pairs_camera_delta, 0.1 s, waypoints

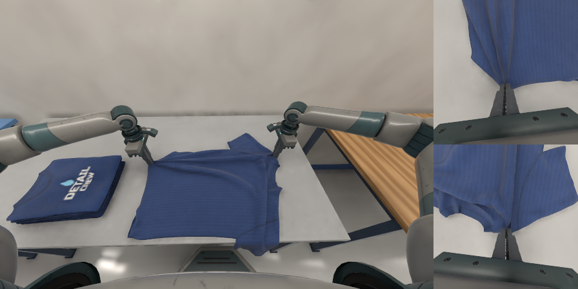R 306 50 752, 0 66 75, -2 -75 66, 4. L -321 81 695, 0 67 75, 8 74 -66, 3. Base. Head 0 48. Camera 1434, 0 -67 -75

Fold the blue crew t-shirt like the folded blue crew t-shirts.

R: position x=+10 y=-3 z=+2 rotation rx=-0.2 ry=+0.1 rz=-0.1 grip=+1 | L: position x=-9 y=-3 z=-1 rotation rx=+0.1 ry=-0.4 rz=-0.2 grip=+1 | base forward=+1 left=+0 turn_left=+0.0 | head pan=+0.0 tilt=-0.2
